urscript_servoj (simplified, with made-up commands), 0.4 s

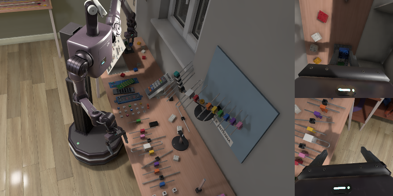R joints -7 -5 36 120 -40 -80 28, 436 -399 109, 45 -19 -88, -39 -92 0, 110. L joints 28 130 -103 105 -19 21 -148, 38 628 117, 0 0 -100, -68 -74 0, 30. Torso joints 747. Base. Camera 797 -1141 1448, -20 66 -73, 92 37 9
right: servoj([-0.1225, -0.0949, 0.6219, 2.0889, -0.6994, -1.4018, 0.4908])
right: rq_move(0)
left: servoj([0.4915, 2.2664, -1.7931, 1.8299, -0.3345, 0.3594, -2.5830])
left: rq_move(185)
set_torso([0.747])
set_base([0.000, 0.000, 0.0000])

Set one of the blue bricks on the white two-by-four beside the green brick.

right: servoj([-0.1210, -0.0945, 0.6227, 2.0869, -0.6994, -1.4017, 0.4902])
left: servoj([0.5092, 2.1673, -1.9288, 1.6137, -0.2315, 0.4719, -2.6646])
left: rq_move(208)
